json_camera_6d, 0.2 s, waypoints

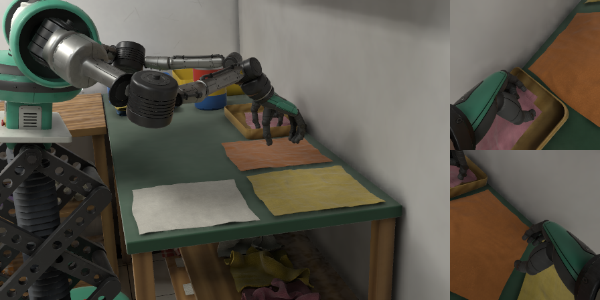R 146 -30 1559, 3 94 35, 93 -16 34, 50, tips 15 14 124, 21 79 126, 4 79 125, -12 80 122, -28 82 109. L 134 -77 1840, 5 96 27, -99 1 13, 30, tips 15 -16 124, 15 -78 125, 6 -44 74, -10 -40 66, -21 -39 60. Base. Camera 533, -4 -95 -31
{"right": {"position": [0.146, -0.030, 1.559], "rotation": [-0.370, -0.313, 0.875, 0.928, -0.156, 0.337], "gripper": 0.050, "thumb": [0.015, 0.014, 0.124], "index": [0.021, 0.079, 0.126], "middle": [0.004, 0.079, 0.125], "ring": [-0.012, 0.080, 0.122], "little": [-0.028, 0.082, 0.109]}, "left": {"position": [0.134, -0.077, 1.840], "rotation": [-0.123, 0.271, -0.955, -0.991, 0.010, 0.130], "gripper": 0.030, "thumb": [0.015, -0.016, 0.124], "index": [0.015, -0.078, 0.125], "middle": [0.006, -0.044, 0.074], "ring": [-0.010, -0.040, 0.066], "little": [-0.021, -0.039, 0.060]}, "base": [0.000, 0.000, 0.000]}

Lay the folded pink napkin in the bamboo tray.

{"right": {"position": [0.146, -0.030, 1.559], "rotation": [-0.371, -0.313, 0.875, 0.928, -0.156, 0.337], "gripper": 0.050, "thumb": [0.015, 0.014, 0.124], "index": [0.021, 0.080, 0.126], "middle": [0.004, 0.079, 0.125], "ring": [-0.012, 0.080, 0.122], "little": [-0.027, 0.082, 0.109]}, "left": {"position": [0.133, -0.071, 1.842], "rotation": [-0.123, 0.266, -0.956, -0.991, 0.014, 0.132], "gripper": 0.030, "thumb": [0.015, -0.015, 0.124], "index": [0.015, -0.078, 0.126], "middle": [0.006, -0.044, 0.075], "ring": [-0.010, -0.040, 0.066], "little": [-0.021, -0.039, 0.060]}, "base": [0.000, 0.000, 0.000]}
